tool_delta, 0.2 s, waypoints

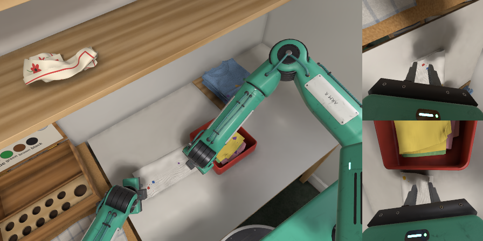R -4 883 433, -11 93 34, 64 33 -69, 30. L -209 887 317, 4 90 44, -7 -43 90, 30. Base. Camera 938, -5 81 58, 100 7 0

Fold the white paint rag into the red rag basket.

R506499484491496508504 L497505486514495507504 B500500500
